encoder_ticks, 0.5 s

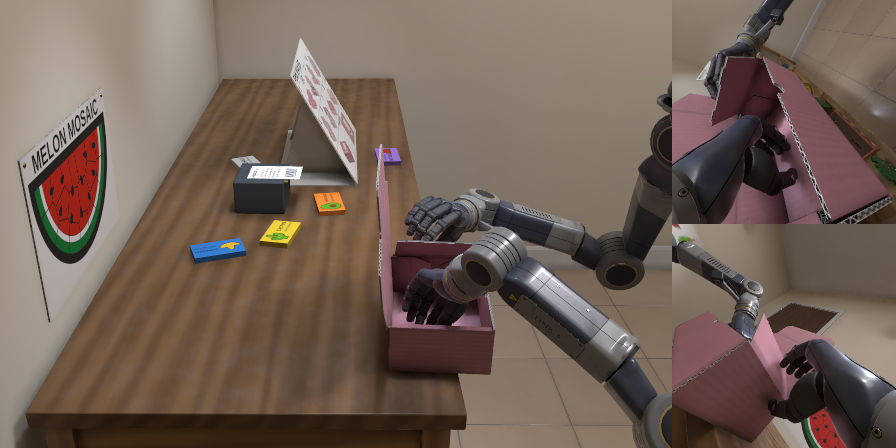R joints 49 22 -42 90 110 -59 -96, 545 -112 868, 66 64 -39, 3 50 87, 49, tips 15 16 125, 21 82 126, 4 77 125, -12 78 122, -28 80 109. L joints 28 55 -56 87 67 -74 -60, 550 39 800, 42 -4 -91, 4 100 -2, 29, tips 15 -25 124, 21 -68 126, 5 -69 125, -13 -70 121, -27 -71 109. Torso joints 414. Base. Camera 680 1062 1464, 1 -91 -42, -100 -1 -1
2602,2300,1571,3075,3295,1378,953,49,15,16,125,21,82,126,4,77,125,-12,78,122,-28,80,109,2365,2669,1412,3039,2807,1201,1360,29,15,-25,124,21,-68,126,5,-69,125,-13,-70,121,-27,-71,109,414,0,0,2048

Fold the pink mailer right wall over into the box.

2610,2301,1535,3146,3113,1435,978,30,16,31,123,21,74,125,4,70,124,-12,72,122,-28,73,109,2360,2666,1403,3027,2798,1201,1356,34,14,-25,124,23,-78,128,5,-69,125,-13,-70,121,-27,-71,109,414,0,0,2048
